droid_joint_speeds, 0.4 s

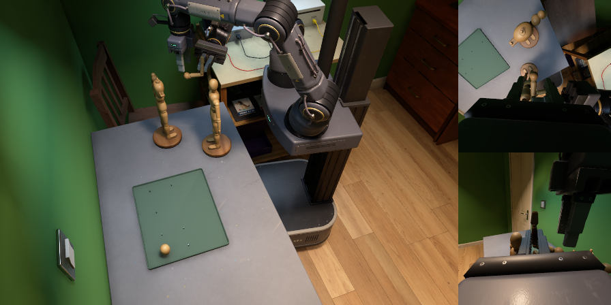R joints -41 32 -41 130 -65 -82 15, 418 22 354, 38 92 5, 91 -39 16, 11. L joints -32 37 3 69 -18 87 11, 479 4 362, 0 0 -100, -45 -89 0, 44. Torso joints 582. Base. Camera 482 1011 1088, -10 -63 -77, -99 16 -1

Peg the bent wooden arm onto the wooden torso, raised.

[-0.01, -0.04, 0.00, -0.01, -0.01, 0.03, 0.02, 1.00, -0.01, 0.00, 0.00, -0.03, 0.00, 0.03, 0.00, 0.60, 0.000, 0.000, 0.000, 0.000]
